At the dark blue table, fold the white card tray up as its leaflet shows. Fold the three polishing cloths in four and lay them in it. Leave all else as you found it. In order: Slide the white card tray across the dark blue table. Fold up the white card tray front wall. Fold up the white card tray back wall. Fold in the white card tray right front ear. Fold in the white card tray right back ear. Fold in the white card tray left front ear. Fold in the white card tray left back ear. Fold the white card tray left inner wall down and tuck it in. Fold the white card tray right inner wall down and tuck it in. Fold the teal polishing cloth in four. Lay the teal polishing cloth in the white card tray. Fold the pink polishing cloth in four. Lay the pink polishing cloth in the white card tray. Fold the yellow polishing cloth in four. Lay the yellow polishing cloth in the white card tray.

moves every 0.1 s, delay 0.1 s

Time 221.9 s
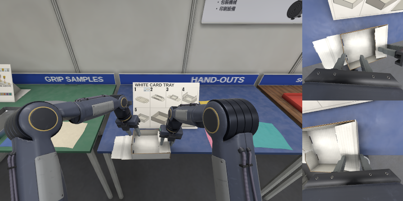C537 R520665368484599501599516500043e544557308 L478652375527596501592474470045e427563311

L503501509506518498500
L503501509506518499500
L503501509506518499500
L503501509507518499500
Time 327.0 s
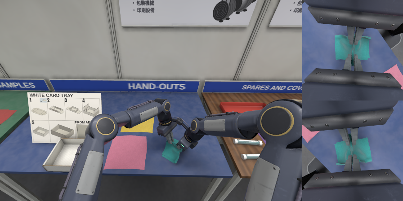C537 R536663362474594522567501575003e570552297 L527663370526594477433500425008e457592330

R497483499500499500500 L497484499500499500500
R498482499500498500500 L497482499500499500500
R497481499 L496481499500498500500
R496481499500498500500 L495480499
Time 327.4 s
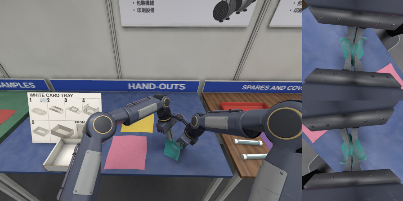C537 R536656362474594522565500576003e570549293 L526657370526594477434500424008e456588329

R494481500500498500500 L493481499501498500500
R492482500500497499500 L491482499501497500500
R488483500501496499500 L486483499501496499500
R485485500501495499500 L483485498500495499500
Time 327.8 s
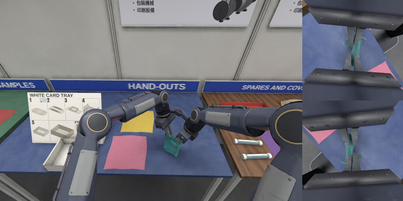C537 R533648363473594521563500578003e570547290 L524649370527594479437501422008e453583327

R481487500501494499500 L479487498501494499500
R478489500501494499500 L476489498501494499500
R476489500502493499500 L474490498502493499500
R475490500502493499500 L474490498502493499500
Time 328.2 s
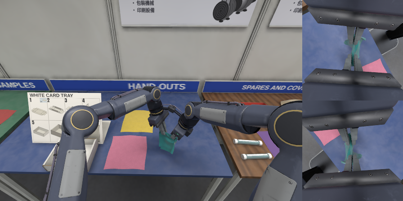C537 R526643363473594521556498583003e567546290 L515643370530594483444503417008e443577324

R475489500502493499500 L473490498502493499500
R474490501502492499500 L472490498501493499500
R475491500502492500500 L473491498501493500500
R474492500502492500500 L472492498502492500500e476491487
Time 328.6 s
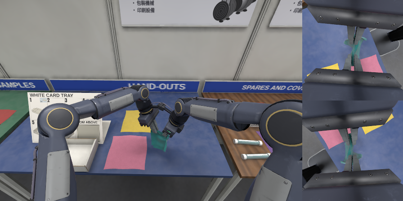C537 R515639364472594520547495588003e563546291 L504639369533594488453506412008e433571319

R474495500502493499500 L472495497502493499500e476493487
R473497500501493499500 L471497498502493499500
R472498500501493500500 L471498497501493500500
R473499500502493500500 L471499497501493500500
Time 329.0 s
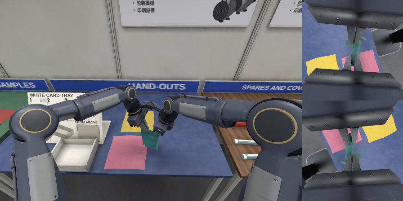C537 R504637364471594519537492593003e559547294 L492637369535593495463509407008e423567312

R473499499502493499500 L472500497502493500500
R474499499502493499500 L473499497502494500500
R475499500502494500500 L473499498501494500500
R475499500502494500500 L474499498501494500500
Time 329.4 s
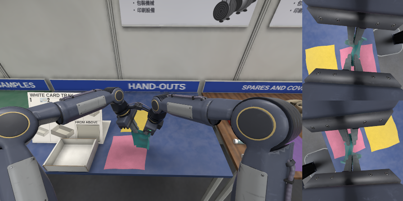C537 R492637365470594518527490596003e553549298 L480637368536593501473511404008e415563305

R476499499502494500500 L475500497502494500500
R477499499502494500500 L476499497502494500500
R478499499501494500500 L476499497501494500500
R479499500501495500500 L477499497501495500500
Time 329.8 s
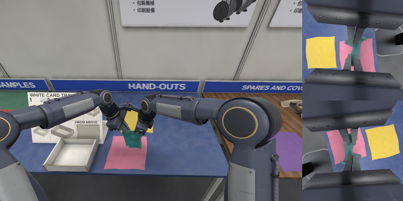C537 R481637365469593518518487598003e548551301 L469637368536593506482513403008e410560299

R480499500502495500500 L479500498501495500500
R481499499502495500500 L481500498501495500500
R483499500501495500500 L482499498501495500500
R484499499501495500500 L483499498501496500500
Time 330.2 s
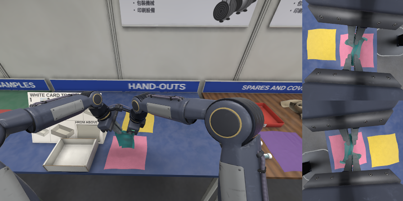C537 R472636366467593517511485598003e543553303 L460637367536593510490515402008e407559293

R485499499501496500500 L484499498501496500500
R487499499501497500500 L486499497501497500500
R489499499501497500500 L488499498501497500500
R491499500501497500500 L490499498501497501500
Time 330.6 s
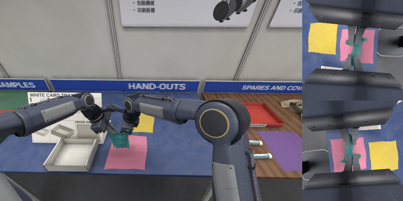C537 R465637366467593516505484599003e538555305 L453637366536592513495516401008e405557289

R492499500501498500500 L491499499501498501500
R494499499501498500500 L493499499501498500500
R497499499 L496499499500499500497
hold
